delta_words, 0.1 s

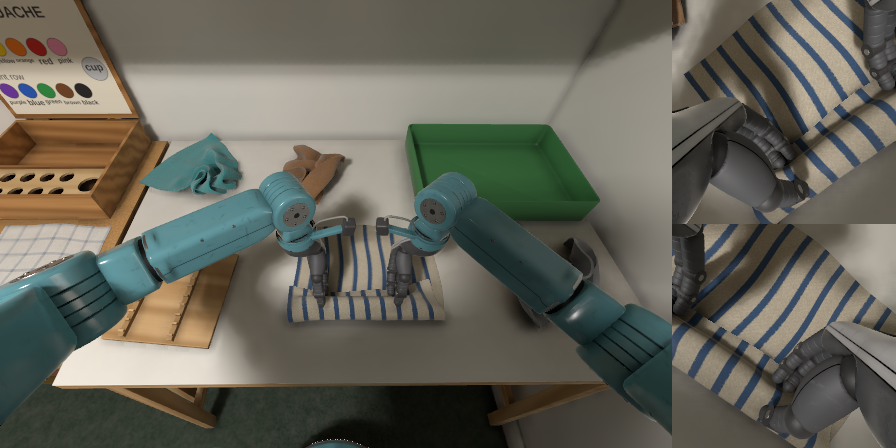R 114 560 276, -15 76 -63, 0 64 77, 27, tips 15 26 124, 21 67 125, 4 68 125. L -28 561 275, 15 76 -63, 1 -64 -77, 26, tips 15 -27 125, 21 -67 125, 4 -68 125. Base. Head 0 52. Camera 596, 0 78 62, 100 0 0

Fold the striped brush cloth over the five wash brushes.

R up 2 near 2 tipnear 7 open 1t500500500i501500500m500500500 L up 2 near 2 tipnear 7 open 1t500501500i500500500m500500500 B500500500
